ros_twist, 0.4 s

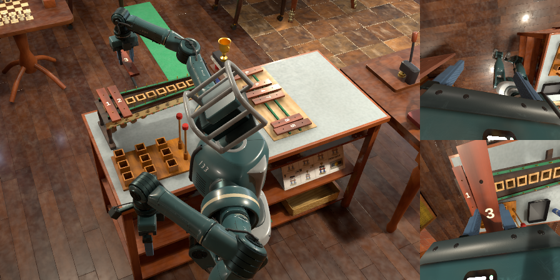R 407 -622 401, 0 0 -100, -93 -37 0, 39. L 292 297 459, 0 0 -100, 0 -100 0, 110. Base. Camera 207 1032 1577, -7 -70 -71, -100 8 2

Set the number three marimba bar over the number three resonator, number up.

right_twist: {linear: {x: 0.007, y: -0.001, z: -0.191}, angular: {x: 0.00, y: 0.00, z: 0.00}}
right_gripper: {position: 0.029}
left_twist: {linear: {x: 0.000, y: 0.000, z: 0.000}, angular: {x: 0.00, y: 0.00, z: 0.00}}
left_gripper: {position: 0.110}
cmd_vel: {linear: {x: 0.000, y: 0.000}, angular: {z: 0.000}}
